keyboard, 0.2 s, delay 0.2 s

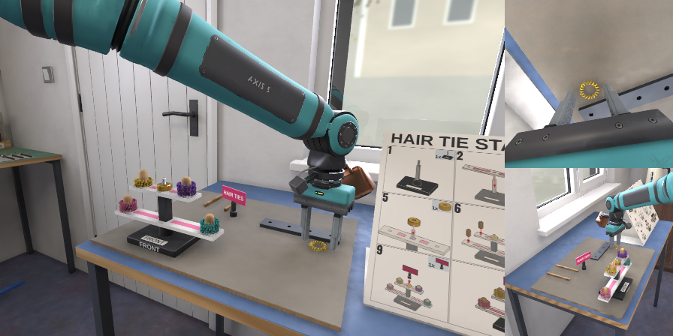R 151 267 504, 0 100 0, -81 0 59, 52. Camera 1059, 1 23 97, 100 -3 0

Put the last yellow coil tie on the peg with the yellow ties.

-
